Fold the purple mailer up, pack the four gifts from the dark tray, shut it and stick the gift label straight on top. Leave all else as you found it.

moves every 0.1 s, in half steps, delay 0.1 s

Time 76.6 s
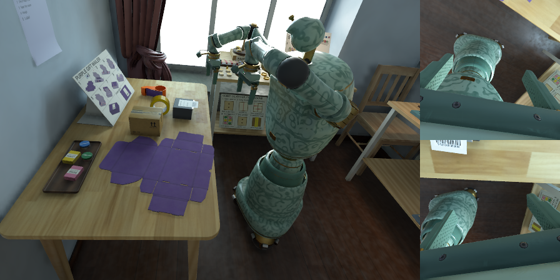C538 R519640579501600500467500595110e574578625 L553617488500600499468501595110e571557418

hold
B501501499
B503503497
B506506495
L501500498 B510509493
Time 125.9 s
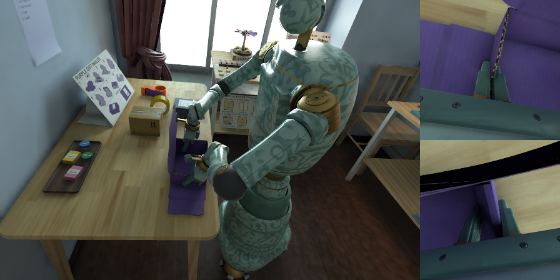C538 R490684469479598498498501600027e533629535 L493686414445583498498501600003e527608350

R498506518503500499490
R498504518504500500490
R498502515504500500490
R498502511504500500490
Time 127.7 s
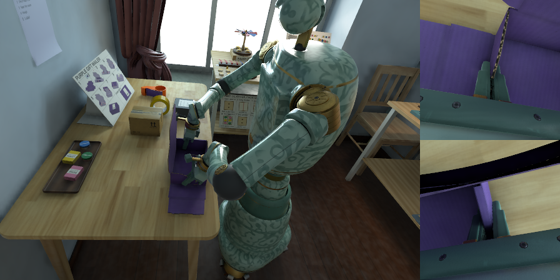C538 R490685471479598500498500600010e533629536 L494686414445583498498501600003e527608350

R500518500
R500518500500500500504
hold
hold
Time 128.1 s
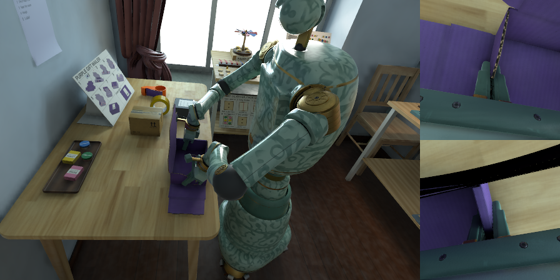C538 R490686471478598500498500600010e534629536 L494686414445583498498501600003e527608350

hold
R502512501499500497500 L498500499500500500500
hold
hold
L500500500
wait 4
R502504501500500500490 L500500500500500500528
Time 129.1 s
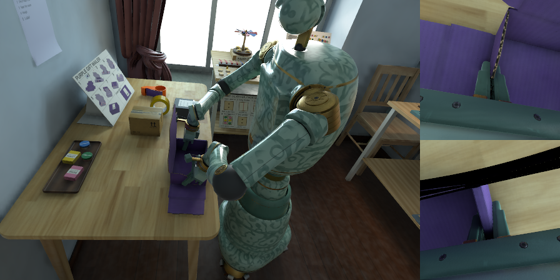C538 R490686471479598500498500600010e534629536 L493686414445583498498501600003e527608350

R502502501502500501500 L500494500
R502500501 L506462499503500499500
L511426498
R502500501499500502500 L513412487506500499500e500452462
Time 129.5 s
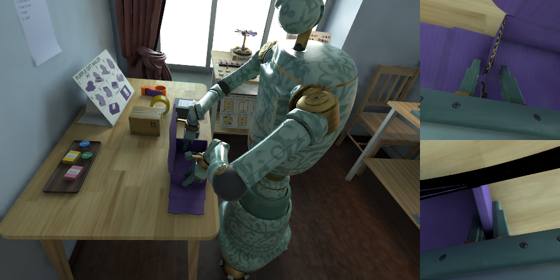C538 R490686471479598500498499600009e534629536 L495678413445583499498500600031e527605347

L510416473510500495500
L506436454517504487500
L503456438525506483469
L502468430528506482500
